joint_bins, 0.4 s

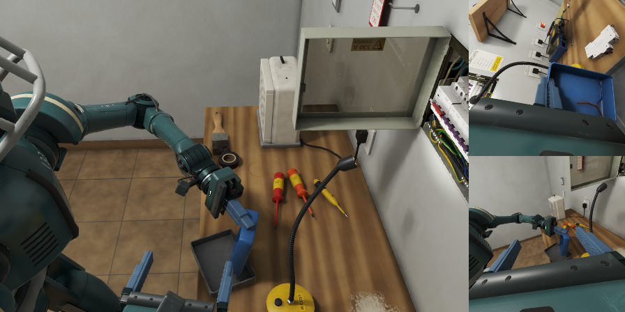R joints 36 28 11 120 -73 89 -21, 393 -158 310, 18 97 -16, 98 -18 0, 110. L joints 51 51 -61 119 -122 18 -72, 494 39 158, 54 -83 -17, -21 7 -98, 2. Torso joints 389. Camera 457 -506 828, 2 75 -66, 100 -3 -1

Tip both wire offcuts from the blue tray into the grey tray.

128 128 128 128 128 128 128 255 81 137 144 140 82 74 106 0 128
